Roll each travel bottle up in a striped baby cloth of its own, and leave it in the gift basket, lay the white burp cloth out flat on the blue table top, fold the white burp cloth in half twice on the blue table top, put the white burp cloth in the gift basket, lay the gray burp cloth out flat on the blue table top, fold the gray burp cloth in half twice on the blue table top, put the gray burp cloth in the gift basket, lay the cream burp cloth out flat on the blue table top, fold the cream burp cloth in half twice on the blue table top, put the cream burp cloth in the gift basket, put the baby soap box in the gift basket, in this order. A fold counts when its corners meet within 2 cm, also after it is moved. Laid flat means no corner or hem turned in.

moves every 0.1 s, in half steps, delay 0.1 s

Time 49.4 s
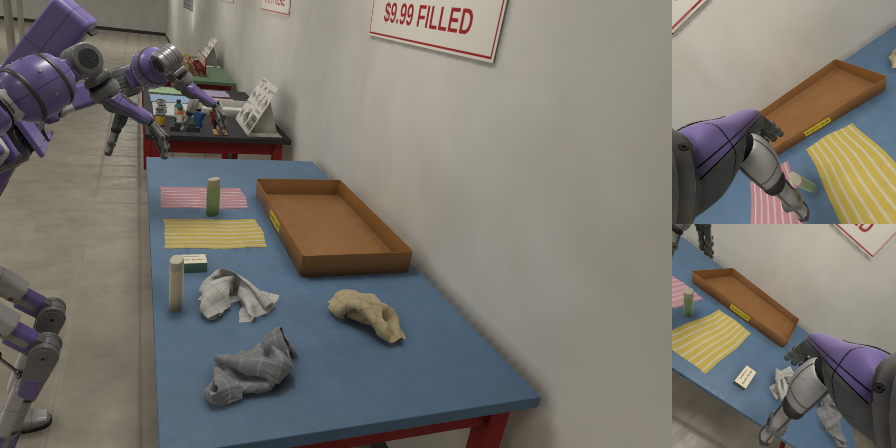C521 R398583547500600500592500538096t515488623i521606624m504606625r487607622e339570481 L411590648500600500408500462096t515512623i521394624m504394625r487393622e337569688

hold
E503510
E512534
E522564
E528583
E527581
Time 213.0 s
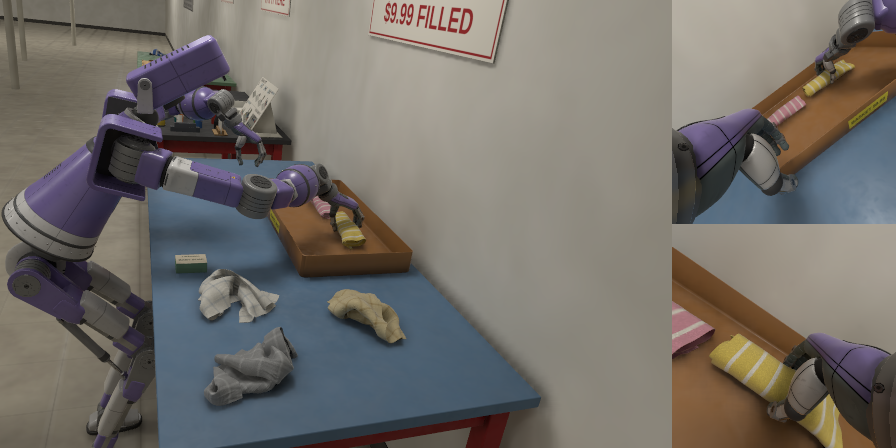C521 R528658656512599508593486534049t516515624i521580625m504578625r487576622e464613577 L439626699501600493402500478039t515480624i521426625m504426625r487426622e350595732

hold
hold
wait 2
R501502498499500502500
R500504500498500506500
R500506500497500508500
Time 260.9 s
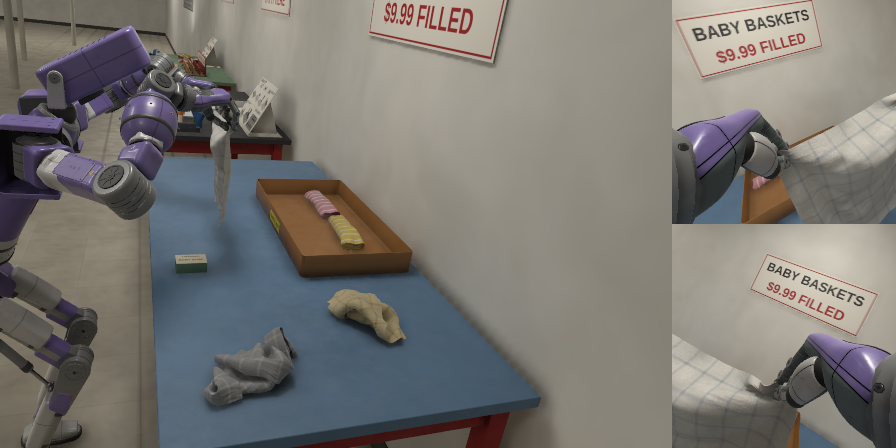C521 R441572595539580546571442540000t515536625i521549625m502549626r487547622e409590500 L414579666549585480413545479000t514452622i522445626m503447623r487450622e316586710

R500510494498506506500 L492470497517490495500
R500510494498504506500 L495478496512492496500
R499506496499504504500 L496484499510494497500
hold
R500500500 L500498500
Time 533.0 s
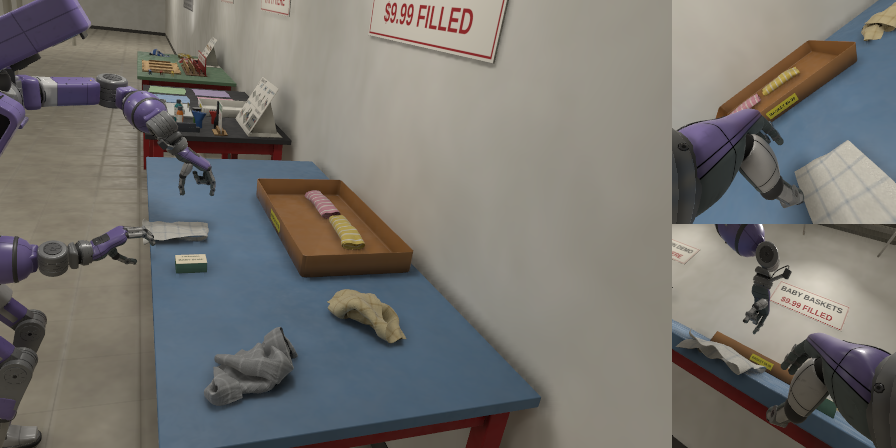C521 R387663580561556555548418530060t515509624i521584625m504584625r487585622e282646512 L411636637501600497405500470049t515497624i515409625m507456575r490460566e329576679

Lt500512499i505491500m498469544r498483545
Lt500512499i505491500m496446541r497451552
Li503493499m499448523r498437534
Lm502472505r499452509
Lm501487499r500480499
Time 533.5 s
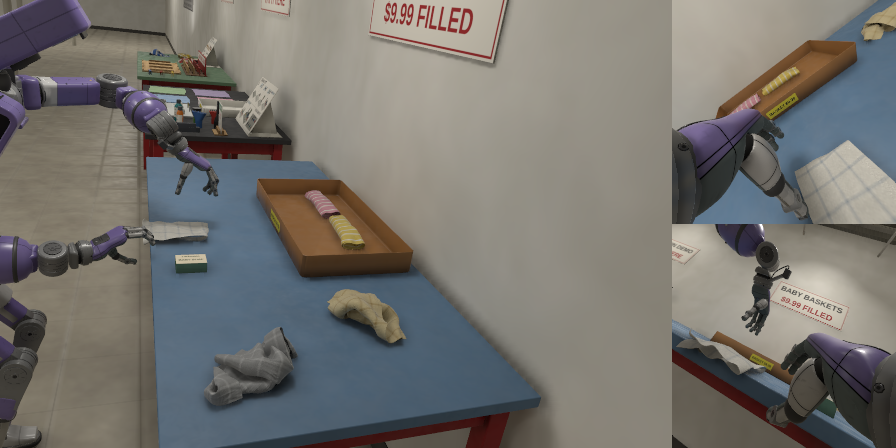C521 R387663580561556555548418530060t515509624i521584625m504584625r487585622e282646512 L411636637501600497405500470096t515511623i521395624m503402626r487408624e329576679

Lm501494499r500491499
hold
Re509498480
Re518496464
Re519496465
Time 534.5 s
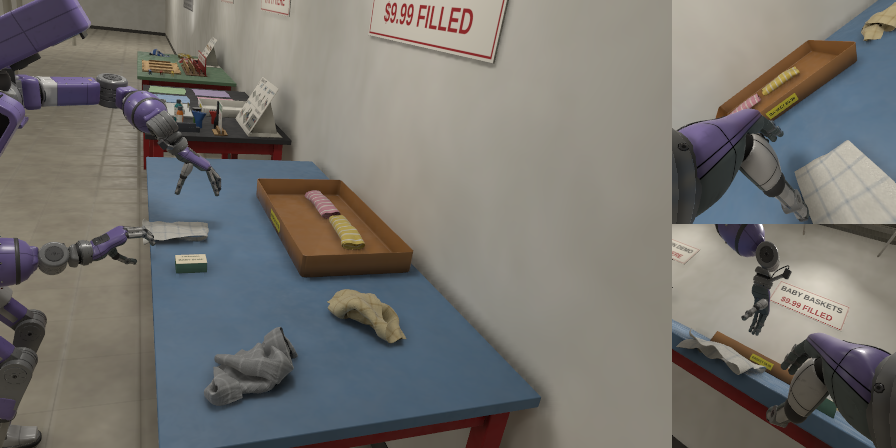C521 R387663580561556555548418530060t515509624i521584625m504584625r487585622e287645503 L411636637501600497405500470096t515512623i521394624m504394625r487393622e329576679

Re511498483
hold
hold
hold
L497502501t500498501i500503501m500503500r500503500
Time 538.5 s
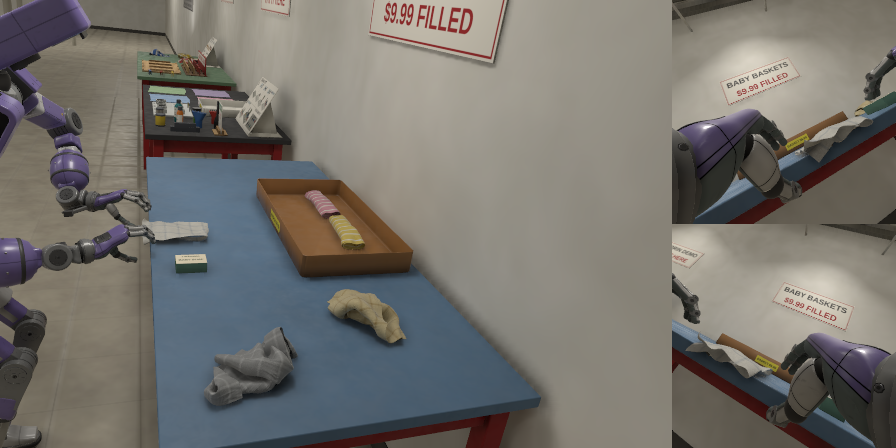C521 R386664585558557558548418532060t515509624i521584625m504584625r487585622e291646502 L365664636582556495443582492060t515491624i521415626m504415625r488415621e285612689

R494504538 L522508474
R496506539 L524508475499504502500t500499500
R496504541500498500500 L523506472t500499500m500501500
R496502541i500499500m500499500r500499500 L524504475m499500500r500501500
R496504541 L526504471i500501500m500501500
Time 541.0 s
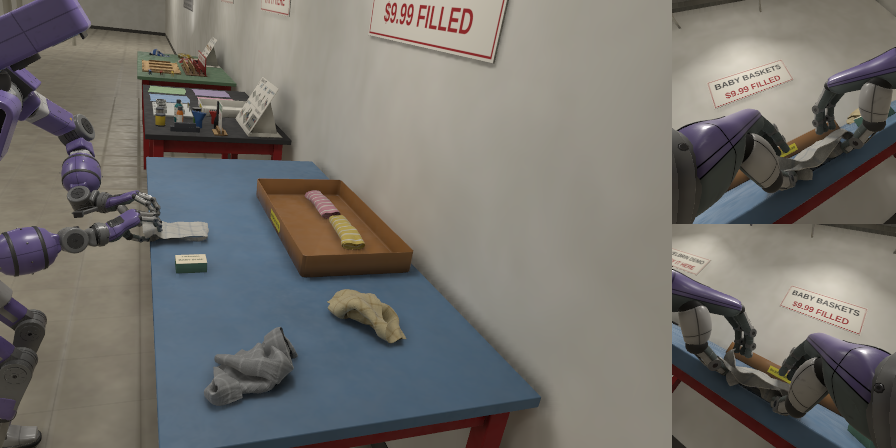C521 R386659604556557560547418533032t515524624i521570625m504571625r488569622e296651513 L378659625582557492443582494029t516475624i521431625m504430625r488432622e295615685

R506496502t500498500i500496500m500495500r500498500 L506498502t499497500i500503500m500504500r500502500
R506498502t500501500i500501500m500501500r500497500 L503500503t500497499m500501500r500503500
R506500502t501508499i500499500m500500499r500497500 L504500501t500498500m500501500r500502500
R506502502t500504500i500497500m500497500r500499500 L506500502t500501500i501500500m500501500
R504502501t500503500i500497500 L506502502t500496500i500503500r500503500
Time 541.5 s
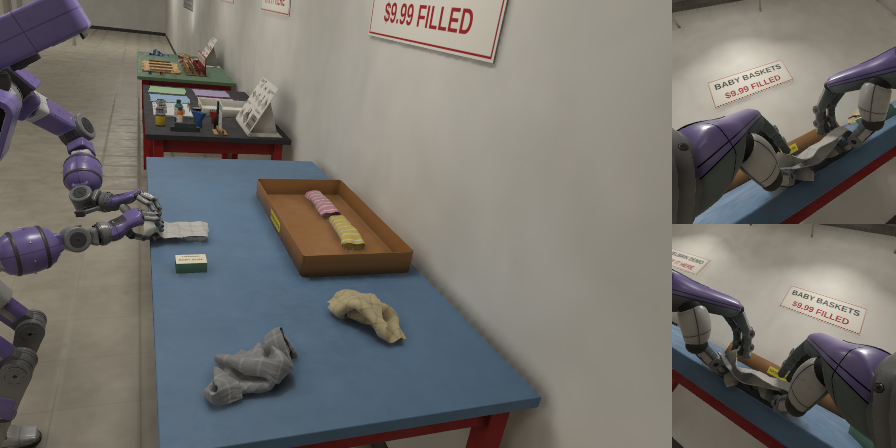C521 R388659604556557560547418533024t516528624i521566625m504568625r488565622e298652514 L379659626582557492443582494025t515473624i521434625m504431625r488435622e295614685

Rt500501500i500499500m500500501r500498500 Lt500499500i500502500r499500500
R502500501t500509498i500496499m500499499r500496500 Lt500498500r500501500
Rt501515496i500492498m500497499 Lt500493499i500504499m500503500r500503500
Rt501514496i500492498 Lt499500500i500501500m500499500r501500500
Rt501509497i500494498m500497499r500498500 Lt500494498i500504499m500502499r500503500
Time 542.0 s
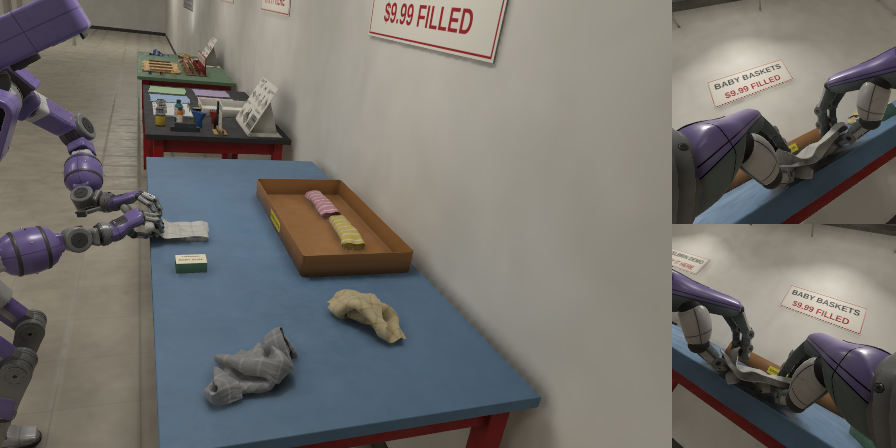C521 R388659604557557560547418533004t516541620i521558623m504563624r488562622e298652514 L380659626582557492443582494018t515468624i521438625m504433625r488437622e296614685

Rt500504499i500497499m500498499r500497500 Lt500504500i500497500m500501500r500497500
Rt500499501i500499500m500499500 Lt500503501
Rt500496502i500501501m500500501 Li500497501m500501501
Rt499495502r500499500
Rt499495502i500501501r500498500
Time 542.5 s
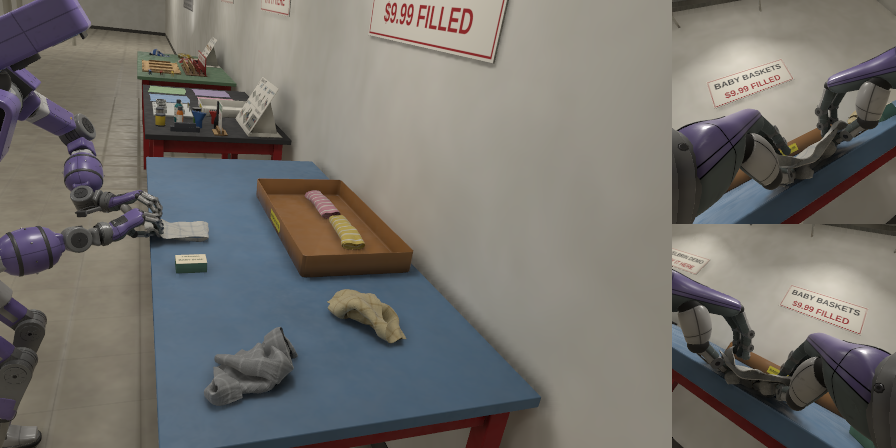C521 R388659604557557560547418533007t516538622i521559624m504562625r488559622e298652514 L380659626582557492443582494021t515471624i521435625m504435625r488435622e296614685

hold
Rt500492502i500506501m500503501r500507500
hold
Rt500503501i500497501m500496501r500495500 Lt500494500i500506500m500505500r500505500
R498502499t500505500i500495500m500495500r500495500
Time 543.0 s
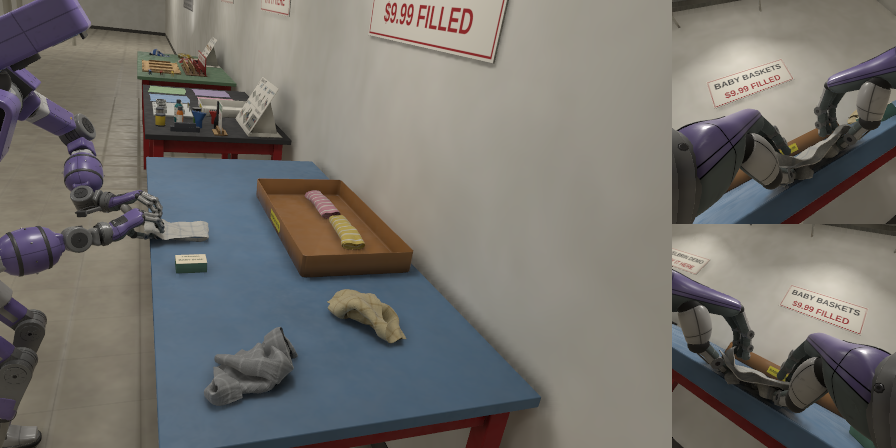C521 R388659604557557560547418533017t515531625i521563626m504564626r487562622e298652514 L380659626582557492443582494018t515470625i521437626m504436626r488436622e296614685

R498504499t500506500i500494500m500494500r500494500 L498502499t500494500i500506500m500506500r500505500
R499504497t500505500i500493500m500494500r500494500 L497504501t500495500i500506500m500506500r500505500
R499504497t500505500i500494500m500494500 L497506501t500495500i500506500m500506500r500505500
R496504499t500505499i500493499m500494499r500494500 L498504499t500495500i500507500m500506500r500505500
R498504499t500506499i500492498m500494499r500494500 L496504499t500495500i500507499m500506500r500505500
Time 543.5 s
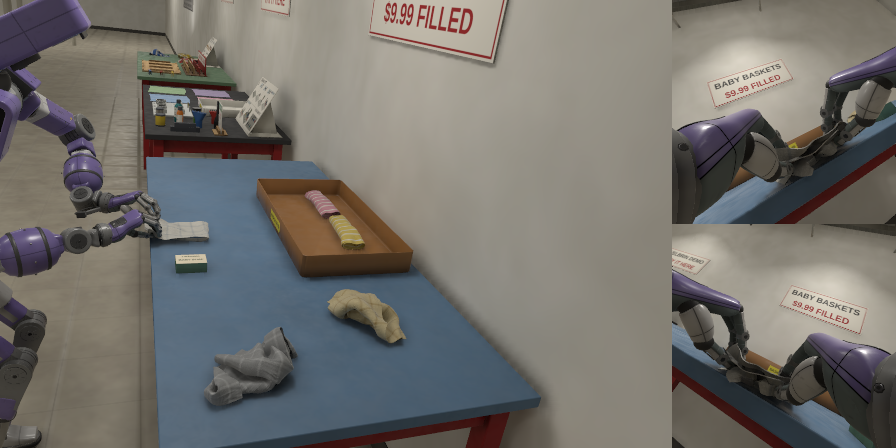C521 R387660604557557560547418533002t515538625i521554626m504555626r487552622e297651514 L379660626582557492443582494001t515462625i521446626m504446626r488445622e295615685

Rt500507499m500494499 L498502499t500493499i500508498m500507499r500505500
Rt500503499m500493499 Lt500493499i500505499m500505499r500506500
Rt500507498i499496499m500497499 Lt501488496i499508497m501505497r500505500
Rt501515495i498492497m501495497 Lt502481493i498511496m501507496
Rt502522492i498489495m501494496 Lt502476491i498513495m501509495
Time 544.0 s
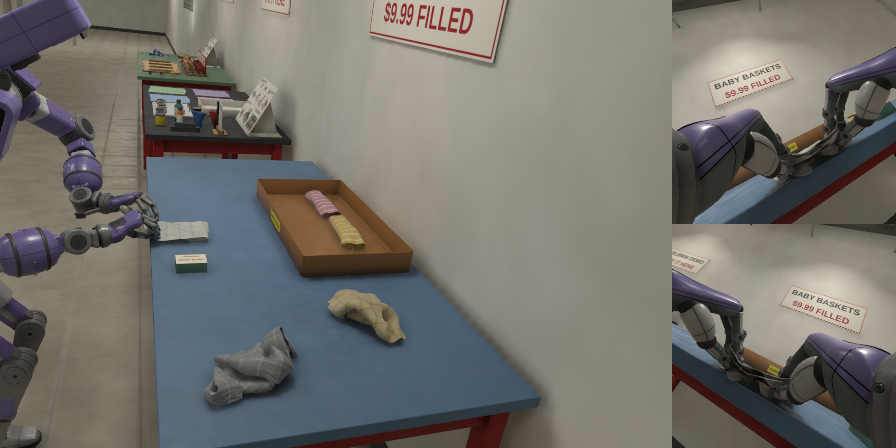C521 R387660604557557560547418533000t515537625i521551626m504552626r487547622e297651514 L379660626582557492443582494000t515463626i521450626m504447627r488452622e295615685

Rt502523492i499488495
hold
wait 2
R502494501499500504500i497488495 L502494501499500504500
R504490501495500507500 L506490502499500508500
R508482503493498512500 L509482503498502512500e504474512
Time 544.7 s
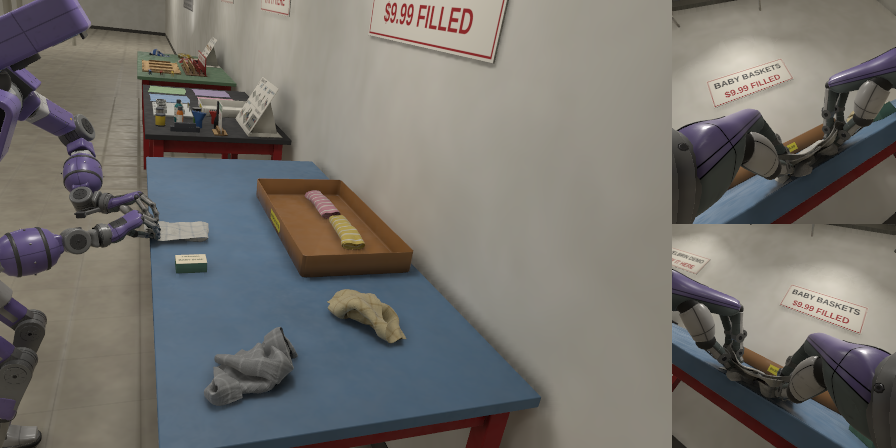C521 R388659604556558560548419534000t514539625i522552626m504553626r487547622e299652513 L379659626581558491441581493000t515463626i521450626m504447627r488453622e295614686

R511476506490498516500 L511476506498502516500e505466517
R514470507489498519500 L512470507496502522500
R514464507486498520500 L515466506497504526500
R515460506485498522500 L517460506497504526500
R517460506485498522500 L517458506497502526500
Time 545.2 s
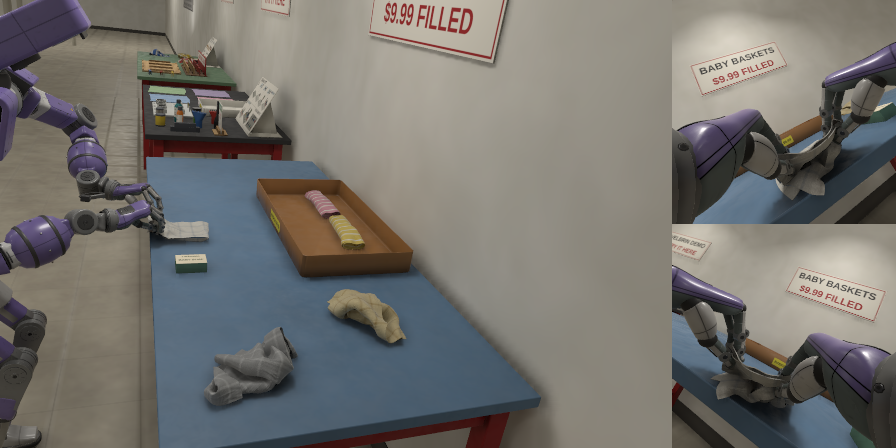C521 R390653605545572554559431542000t514539625i522552626m504552626r487547622e315652509 L382653627569572488427568493000t515463626i521450626m504447627r488453622e296603691

R517458506485498522500 L517458506497504526500
R517458506485496522500e586490517 L517458506495504526500
R516458508487496523500e585486523 L517458506495502526500
R517458506487498523500 L517456506497502526500
R517456506485498522500 L514456507495504526500e515438506
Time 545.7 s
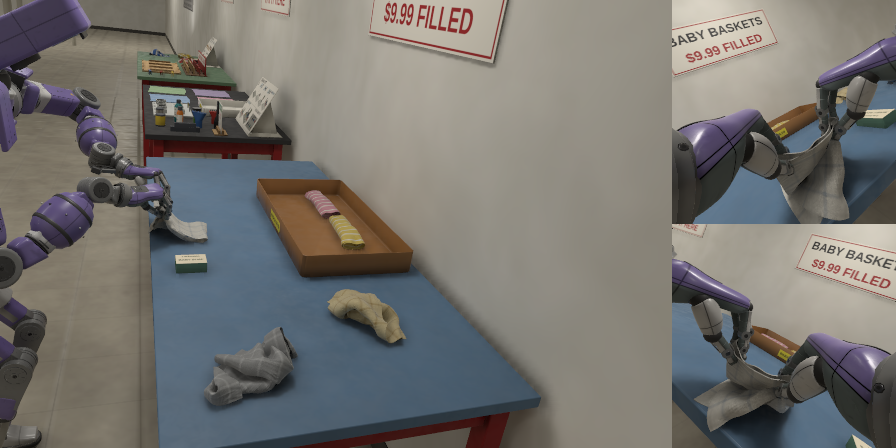C521 R394642607527585545570451551000t514539625i522552626m504552626r487547622e336649515 L386642629550585484413549493000t515463626i521450626m504447627r488453622e299590694

R517454506485496522500 L514456507495504526500e518432502
R516458508488496521500 L516458508495502524500
R517458506489498519500 L517458506496502522500
R513462505489498517500 L513464505497502520500
R511464504492498516500 L511466504498502518500
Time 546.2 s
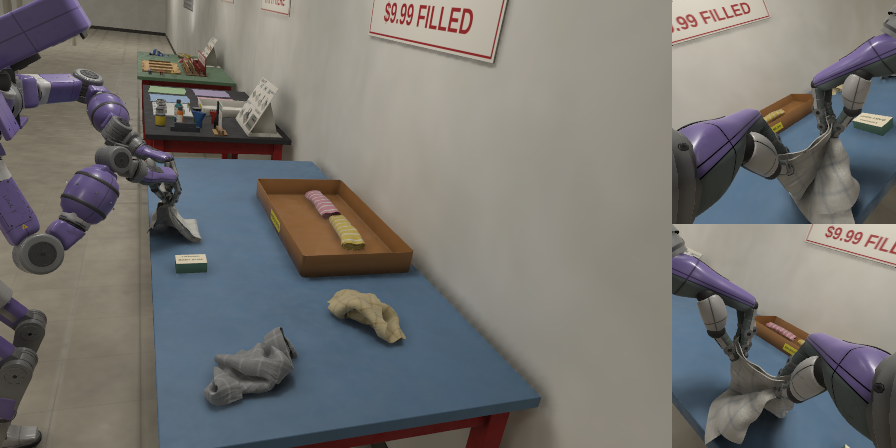C521 R398631608509593535577471557000t514539625i522552626m504552626r487547622e354642526 L389631630530593479405530494000t515462626i521450626m504447627r488453622e303574694

R509476503494498511500 L508476503497502514500
R506482502495498507500 L506482502497502509500
R504490501
hold
hold
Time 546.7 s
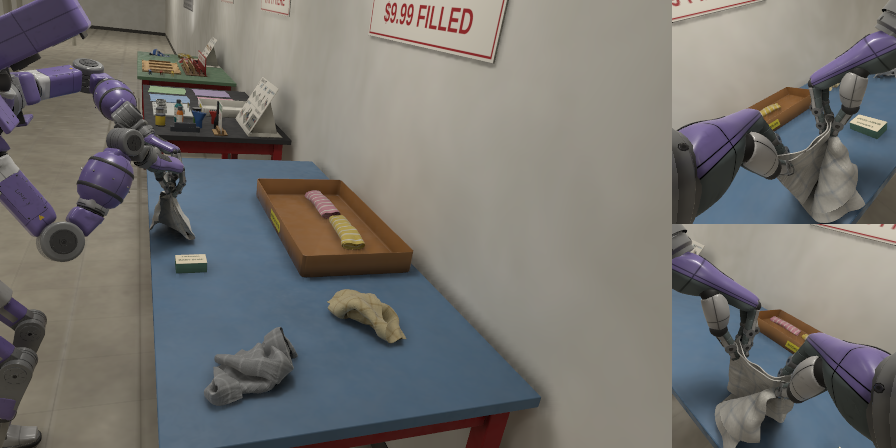C521 R399626609501595531577479560000t514539625i522552626m504552626r487547622e359639530 L391626631522595477402521495000t515462626i521450626m504447627r488453622e304569693

hold
hold
hold
hold
L499500502
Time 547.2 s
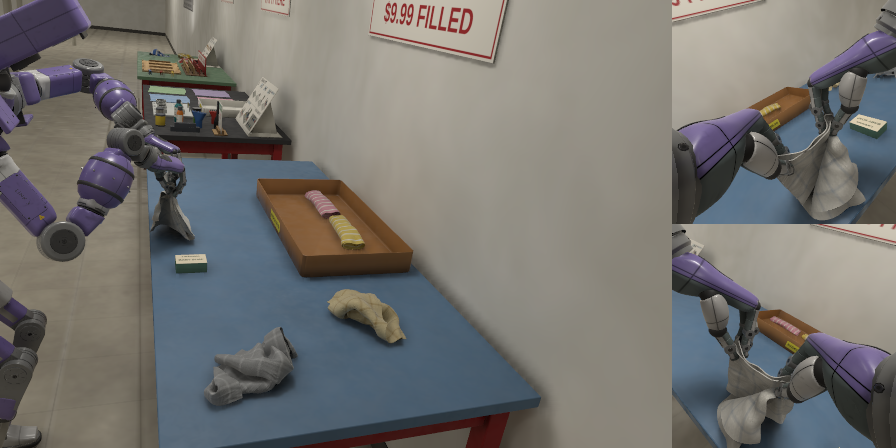C521 R399626609501595531577479560000t514539625i522552626m504552626r487547622e359639530 L391626631522595477402521495000t515462626i521450626m504447627r488453622e304569693

hold
hold
hold
hold
hold
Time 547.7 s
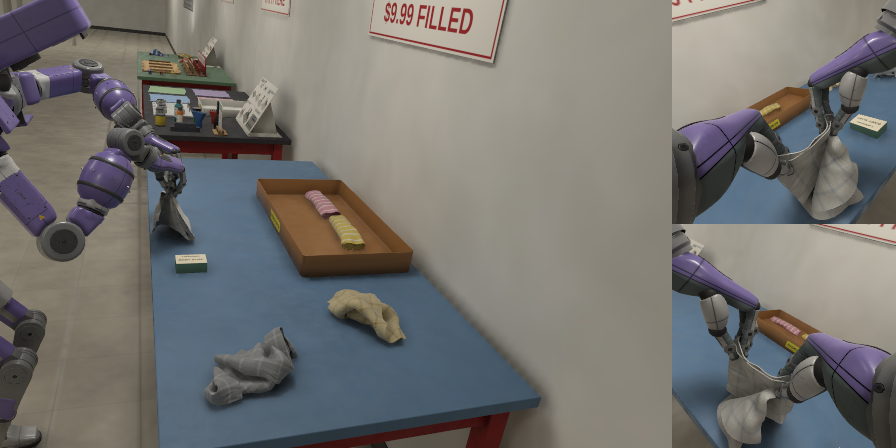C521 R399626609501595531577479560000t514539625i522552626m504552626r487547622e359639530 L391626631522595477402521495000t515462626i521449626m504447627r488453622e304569693

hold
hold
hold
hold
hold
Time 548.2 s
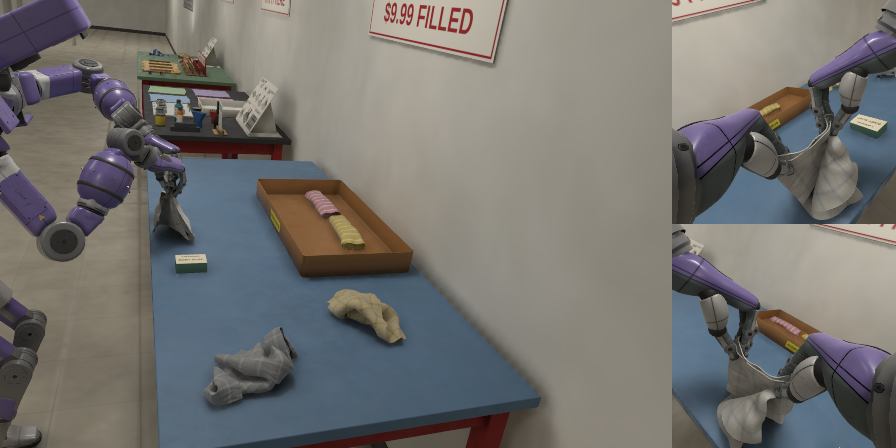C521 R399626609501595531577479560000t514539625i522552626m504552626r487547622e359639530 L391626631522595477402521495000t515462626i521449626m504447627r488453622e304569693

hold
R500502500501500498500 L500502500501500498500
R500504500504502495500 L500504500502498494500
R499506497505502491500 L498506499502498488500
R499508497509500488500 L497508501502500484500
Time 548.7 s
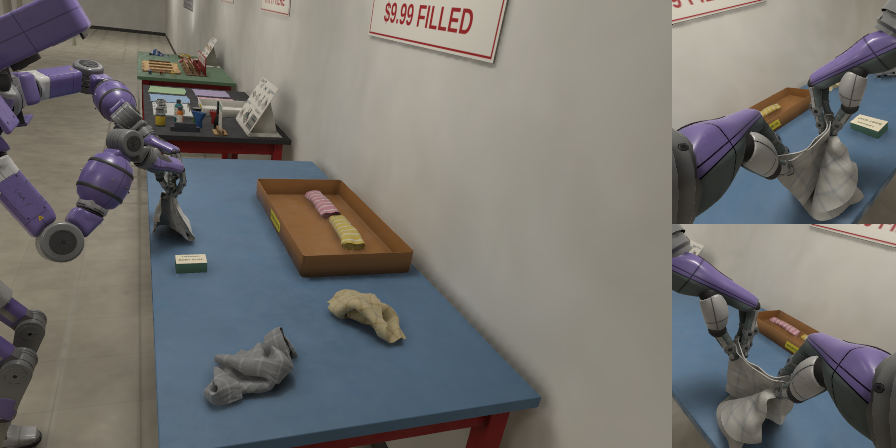C521 R399627609504594533577476559000t514539625i522552626m504552626r487547622e357640528 L391627631524594478403524494000t515462626i521450626m504447627r488453622e303571693

R498510499510500484500 L499510502502500482500
R498512499511502481500 L500512500503498480500
R498512499511502481500 L498512499504498478500e488532504
R500514500513502481500 L498514499502498477500e489534502
R498514499513502481500 L498514499502498477500
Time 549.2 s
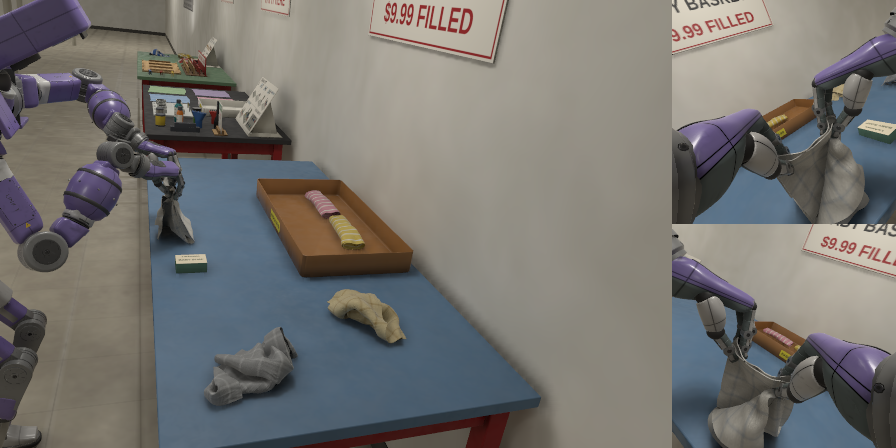C521 R399629609518589541573460555000t514539625i522552626m504552626r487547622e348645522 L391630631541589480409541494000t515462626i521450626m504447627r488453622e300580694

R498514499511500481500 L500514500504498478500
R500512500511500483500 L500512500503498480500
R500510500509502486500 L500510500502498484500
R499508502508502490500 L500506500500500487500
R497506501505500491500 L500504500502500490500
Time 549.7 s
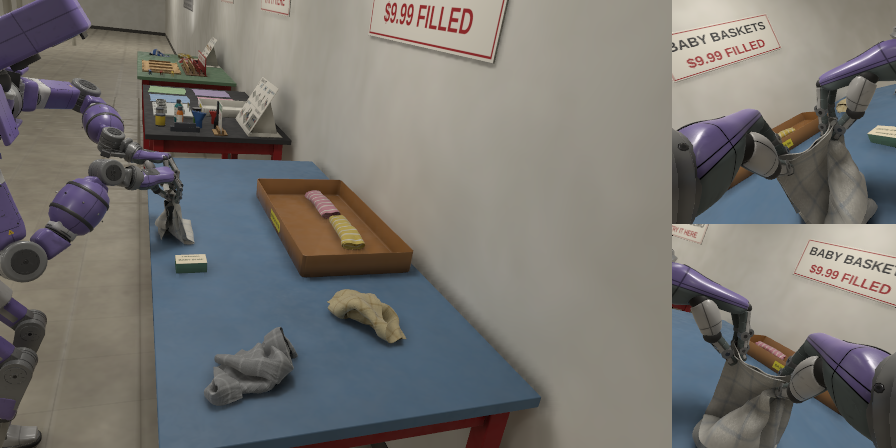C521 R400632609532581549567444549000t514539625i522552626m504552626r487547622e339649517 L392632631556581483417556494000t515463626i521450626m504447627r488453622e298588694

R500504500 L500504500
hold
L500500500
hold
hold
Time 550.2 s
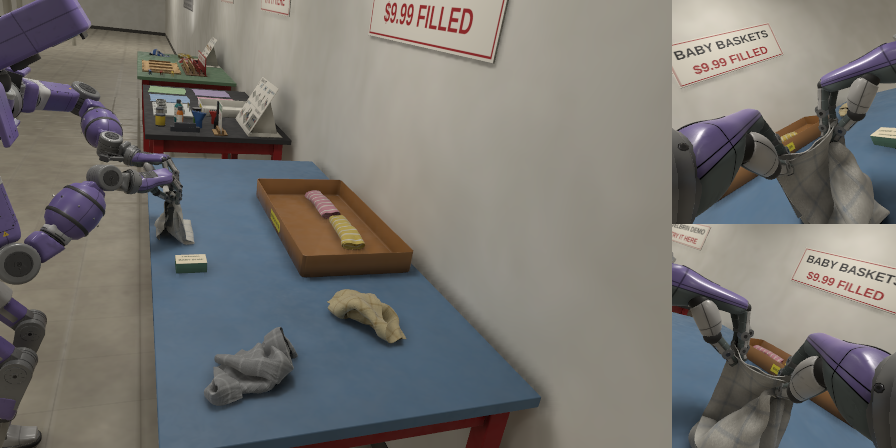C521 R400633609534579551565442549000t514539625i522552626m504552626r487547622e338649517 L392633631559579483419559494000t515463626i521450626m504447627r488453622e297589694

R502498501t502515494i498492497m501496497r500503500
Rt501504498i499501499m501503499r500508500
R503496503t501495499i500511501m500508499r500512500
R505496504t501493499i500509499m500508499r500508499
Rt501492500i500507499r500507500
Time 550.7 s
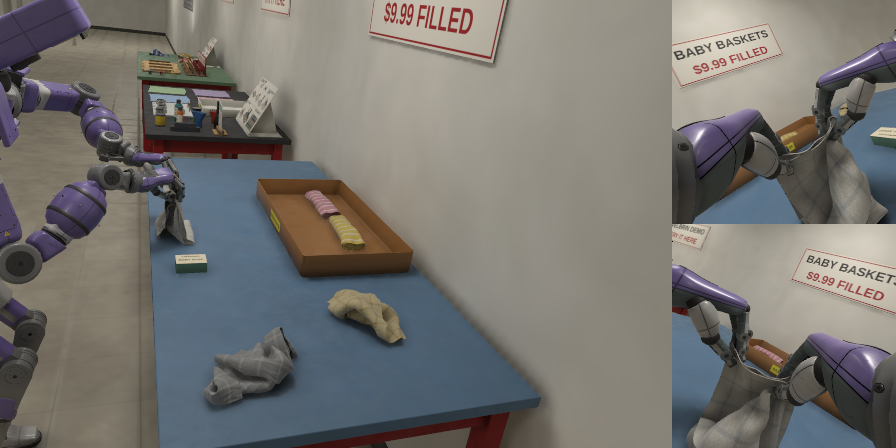C521 R400632610534579551565441549008t515536624i521560626m504559625r487558622e339649517 L392633631559579483419559494000t515463626i521450626m504447627r488453622e297589694

Rt500496500i500502499m500502500
hold
hold
hold
hold
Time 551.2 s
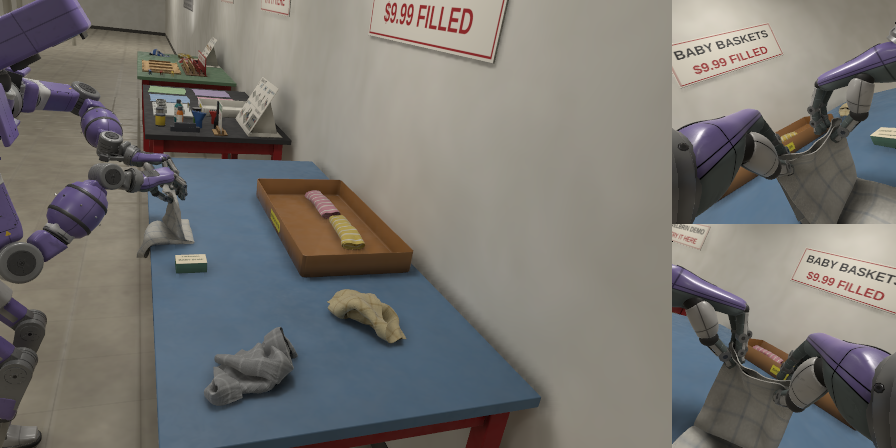C521 R401632610534579551565442549014t515532624i521562625m504561625r487561622e339649517 L392633631559579483419559494000t515463626i521450626m504447627r488453622e297589694

Ri500499500
hold
hold
hold
hold
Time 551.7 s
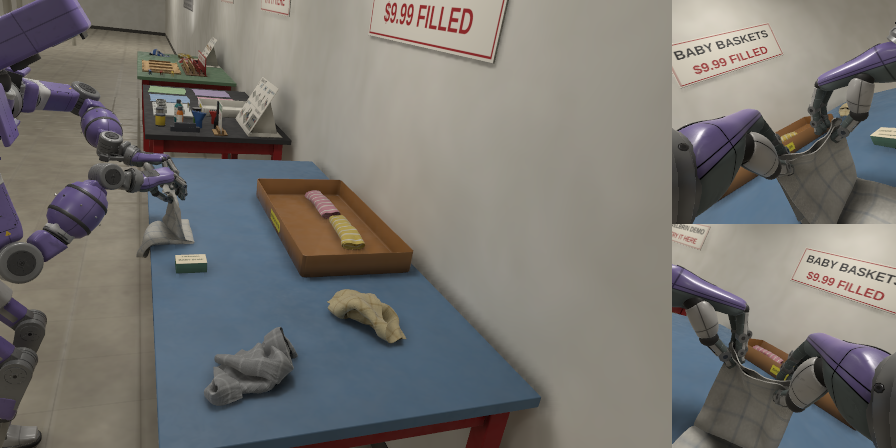C521 R401632610534579551565442549014t515532624i521561625m504561625r487561622e339649517 L392633631559579483419559494000t515463626i521450626m504447627r488453622e297589694

hold
hold
hold
hold
hold
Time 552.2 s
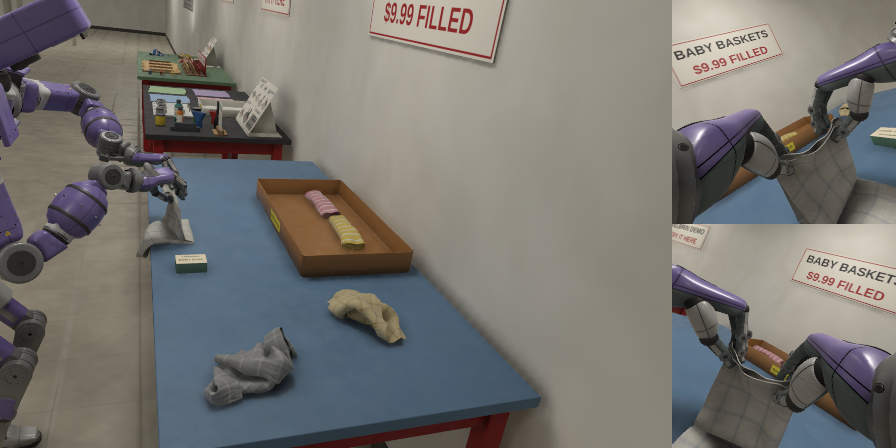C521 R401632610534579551565442549014t515532624i521561625m504561625r487561622e339649517 L392633631559579483419559494000t515463626i521450626m504447627r488453622e297589694

hold
hold
hold
hold
hold
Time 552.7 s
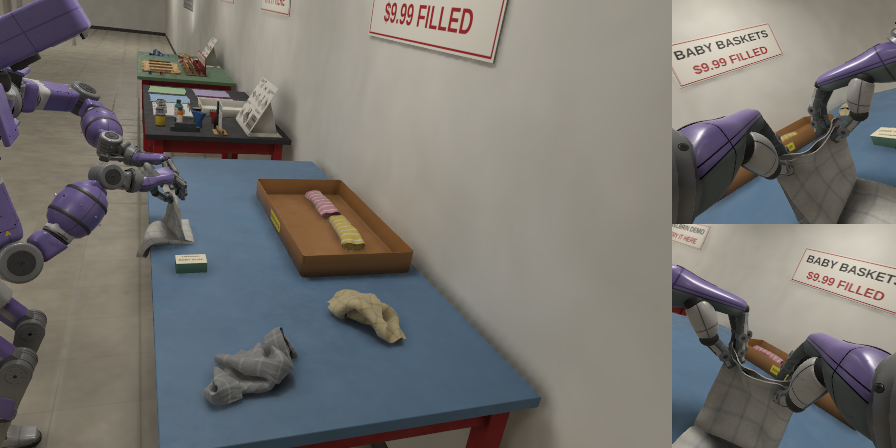C521 R401632610534579551565442549014t515532624i521561625m504561625r487561622e339649517 L392633631559579483419559494000t515463626i521450626m504447627r488453622e297589694

hold
hold
hold
hold
R498500499t500504500i500496500m500495500r500494500
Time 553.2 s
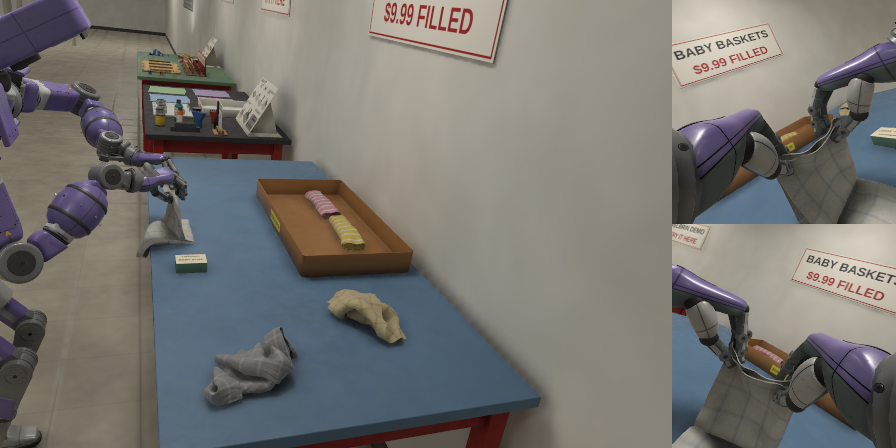C521 R401632610534579551565442549014t515532624i521561625m504561625r487561622e339649517 L392633631559579483419559494000t515463626i521450626m504447627r488453622e297589694

R496502499
R497504497i500496500m500495500r500494500
R497504497t500503500i500496500m500495500r500494500
Rt500503500i500496500m500495500r500494500
R498502499t500503500i500495500m500495500r500494499
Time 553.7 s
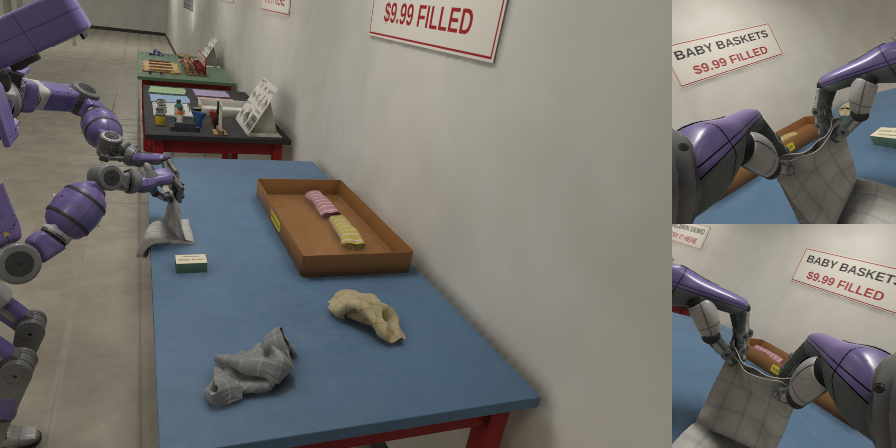C521 R400633609534579551565442549002t515537624i521554625m504553625r487552622e338649517 L392633631559579483419559494000t515463626i521450626m504447627r488453622e297589694

Rt500504500i500495500m500495500r500495499
Ri500495500m500495500
Rt500505500i500494499
Rm500496499
Rt501510497i499494498m501495498
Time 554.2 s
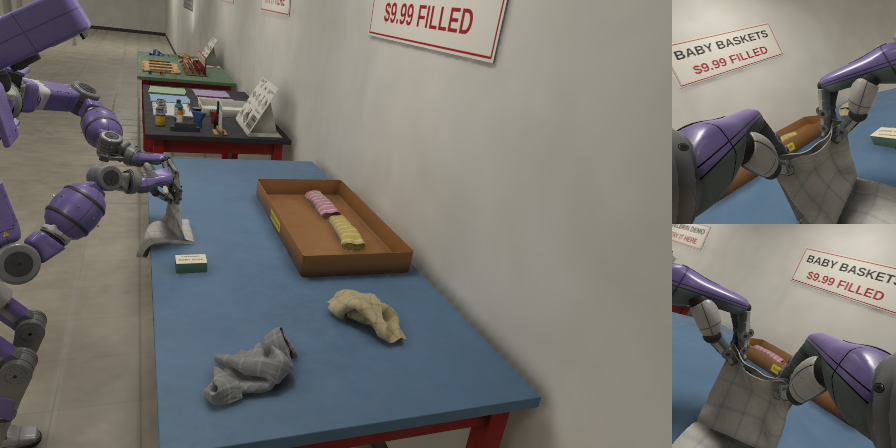C521 R400633609534579551565442549000t515537626i522551626m504550627r487547621e338649517 L392633631559579483419559494000t515463626i521450626m504447627r488453622e297589694

Rt501517494i498490496m501493497
Rt502522492i498487495m501492496
Re524486477
Re551466453
Ri497488495e568452444
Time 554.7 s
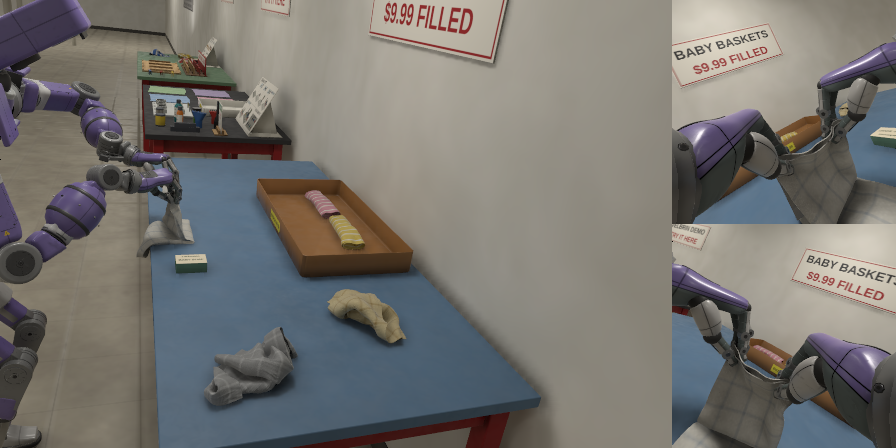C521 R400633610534579550565441549000t515538625i523549625m504549627r487547621e343646512 L392633631559579483419559494000t515463626i521450626m504447627r488453622e297589694

R500500500e569446446
Re569442453
Re566438460
Rt502522492e561436467
Re559434473
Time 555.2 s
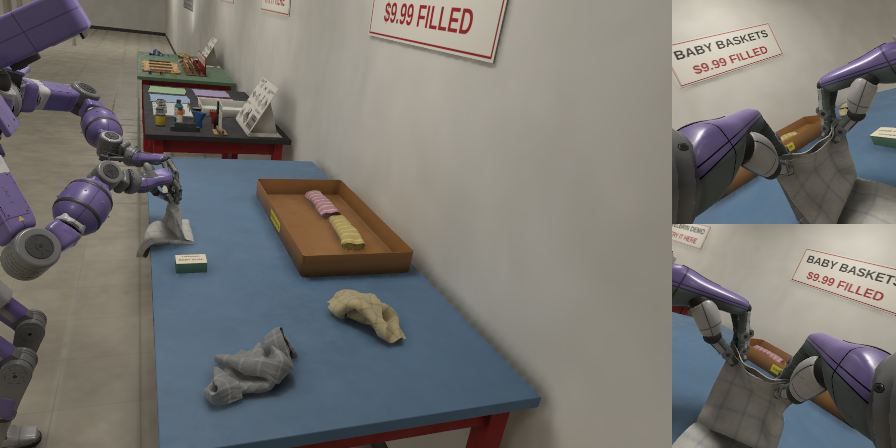C521 R400633610534579550565441548000t515538625i522549625m504549627r487547621e361630501 L392633631559579483419559494000t515463626i521450626m504447627r488453622e297589694

Re554434480
Re550432484
Re546432491
R503500499e532452495
Re514478497
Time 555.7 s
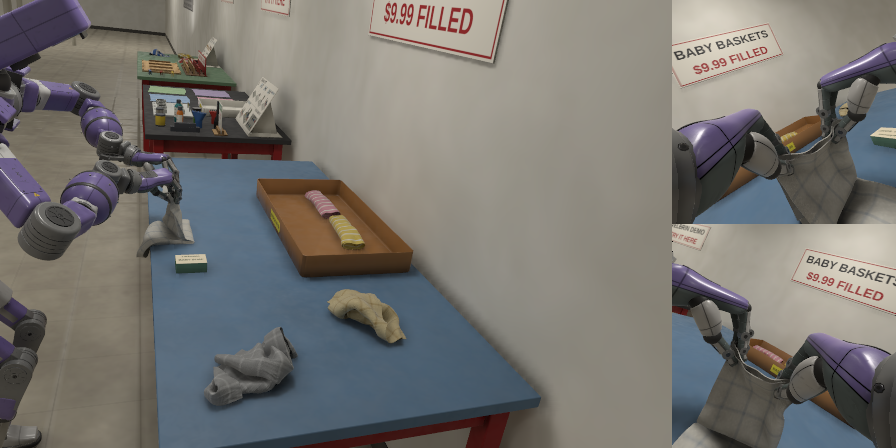C521 R400633609534579551565441548000t515538625i522549625m504549627r487547621e372615497 L392633631559579483419559494000t515463626i521450626m504447627r488453622e297589694

hold
hold
hold
R500494500499500504500 L500494500499500504500
R500486500497500508500 L502486501499502508500
R502476501493498512500 L502476501498502512500
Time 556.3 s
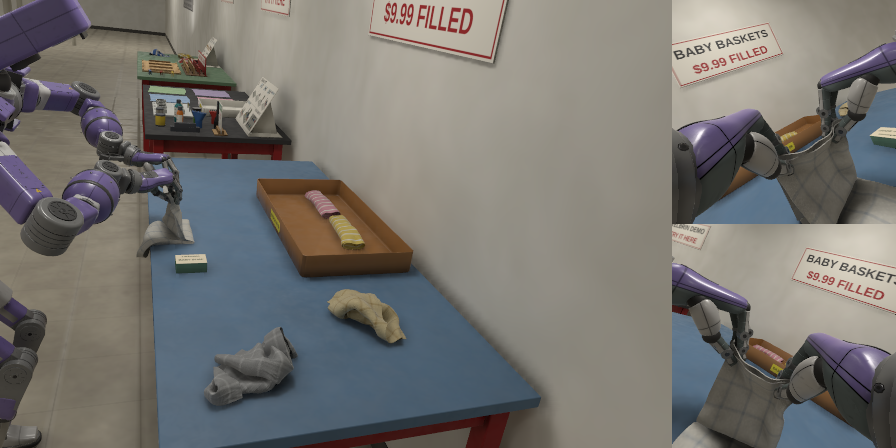C521 R400632609532580550566443549000t515538625i522550625m504549627r487547621e374613498 L392632631557580483418557494000t515463626i521450626m504447627r488453622e298587694

R504468501490498516500 L502470501498502518500
R504460501489498519500 L504462500496502522500
R502456501488496521500 L504456500495504524500e511438500
R502454501488496521500 L504452500495504524500e509432499
R504452501488496521500 L504452501495504524500e508432496
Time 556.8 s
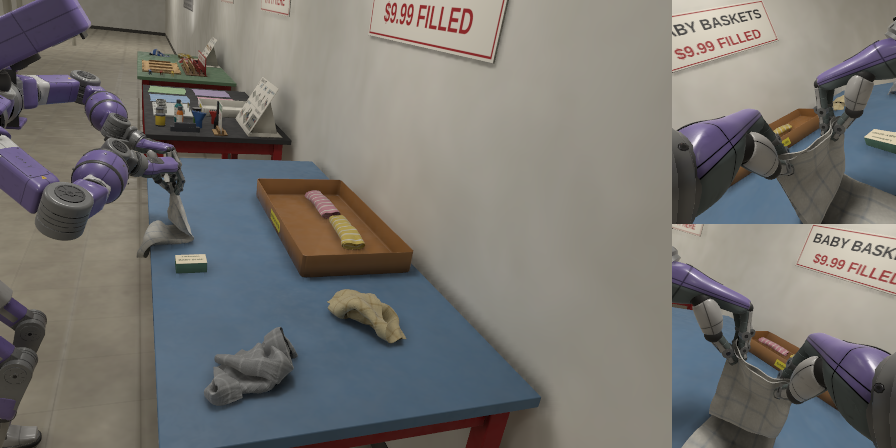C521 R400623609518589543573459555000t515538625i522550625m504549627r487547621e380601500 L392623631542588479409542495000t515463626i521450626m504447627r488453622e300574695

R503452503489498519500 L502454501496502522500
R501454503491498518500 L502454501497502520500
R502454501493498514500e516454514 L503454499498502518500
R502454501491498512500 L503452499497502514500
R500454500495498509500 L500454500498500510500
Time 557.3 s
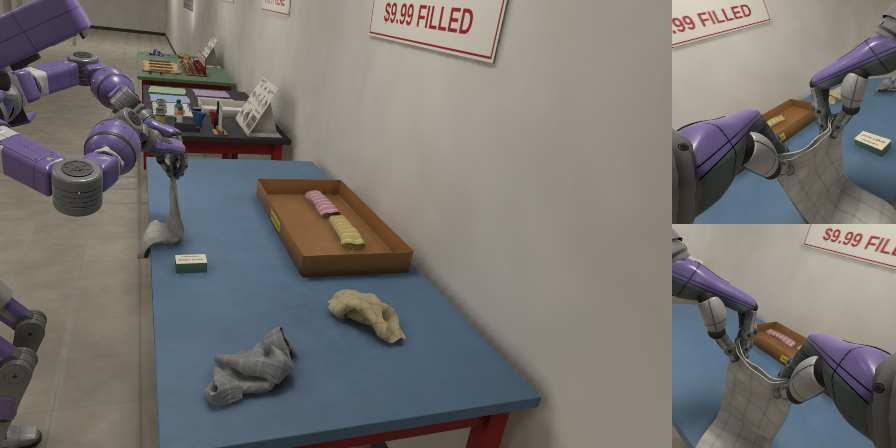C521 R400610609502594534577477560000t515538625i522550625m504549627r487547621e385589504 L392610631524594475403524496000t515462626i521450626m504447627r488453622e301561693

R498452499495498507500 L498454499499500508500
R496454499496500505500 L496454499499500508500e499468491
R494454498496500505500 L495454496500500506500e496468492
R492456497496500505500 L492456497500500506500e494470493
R491454497497500503500 L491456497
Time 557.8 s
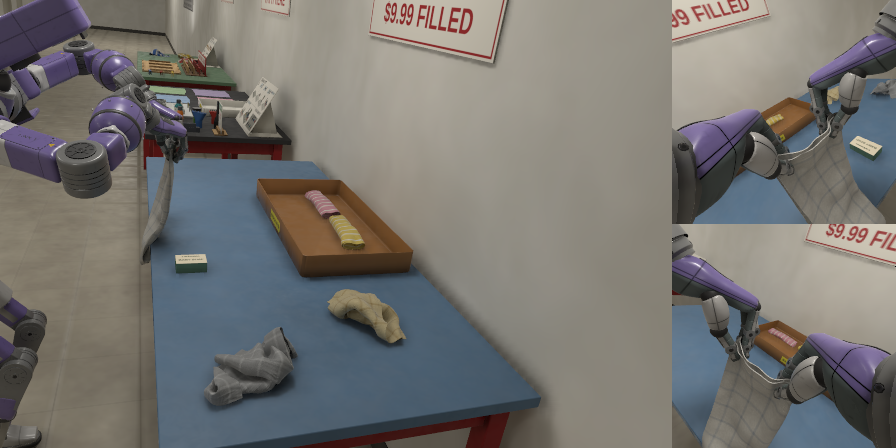C521 R399599609497595531577483561000t515538625i522550625m504549627r487547621e387582507 L391599630518595475402518496000t515462626i521450626m504447627r488453622e300553691

R489456496497500503500 L489456496500500504500
R488456493 L487458495500500504500
R488456493499500502500 L486456493e496498500
R485458494499500502500 L484458492499500502500e496500500
R485458494 L483460494e496500500
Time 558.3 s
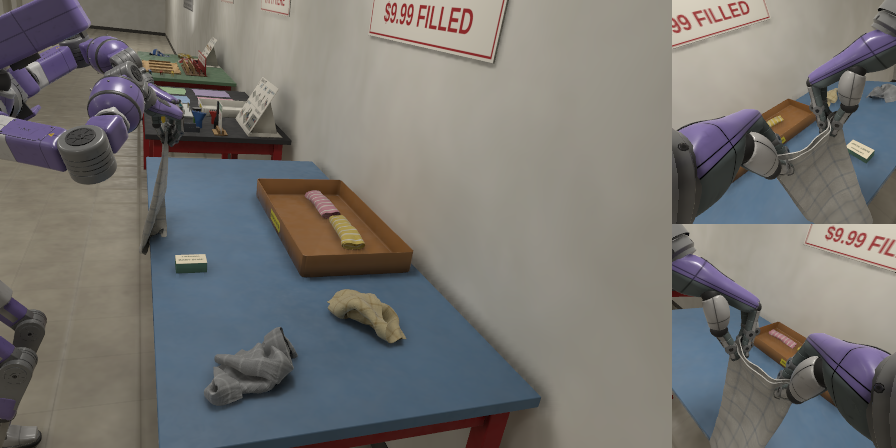C521 R396587607495595529578485561000t515538625i522550625m504549627r487547621e388575509 L387587629516596475401515496000t515462626i521450626m504447627r488453622e299550690

R483458494 L483458494e497502501
R480460491 L481460493
R477460492 L479460492
R476462491501500498500 L476460489501500498500e495500502
R476462489 L474462488
